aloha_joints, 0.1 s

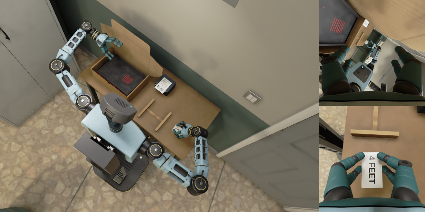R joints 89 99 -100 127 -64 65 -160, 335 -266 87, 1 57 -82, 100 -2 0, 26, tips 19 -23 129, 19 19 129, -19 31 131, -19 -31 131. L joints 99 79 -89 75 -23 92 -51, 466 344 301, 8 -92 -39, 52 -29 80, 99, tips 19 58 131, 19 -57 131, -19 -58 131, -19 58 131. Torso joints 689. Base. Camera -156 -278 1486, 37 14 -92, 56 -82 10
[1.721, 1.377, -1.560, 1.316, -0.409, 1.610, -0.894, 0.89, 0.019, 0.058, 0.131, 0.019, -0.057, 0.131, -0.019, -0.058, 0.131, -0.019, 0.058, 0.131, 1.548, 1.724, -1.753, 2.216, -1.118, 1.143, -2.796, 0.23, 0.019, -0.023, 0.129, 0.019, 0.019, 0.129, -0.019, 0.031, 0.131, -0.019, -0.031, 0.131, 0.689, 0.000, 0.000, 0.000]

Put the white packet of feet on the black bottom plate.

[1.721, 1.377, -1.560, 1.316, -0.409, 1.610, -0.894, 0.89, 0.019, 0.058, 0.131, 0.019, -0.058, 0.131, -0.019, -0.058, 0.131, -0.019, 0.058, 0.131, 1.557, 1.578, -1.702, 2.292, -1.172, 1.075, -2.547, 0.22, 0.019, -0.023, 0.129, 0.019, 0.018, 0.128, -0.019, 0.019, 0.128, -0.019, -0.019, 0.128, 0.689, 0.000, 0.000, 0.000]
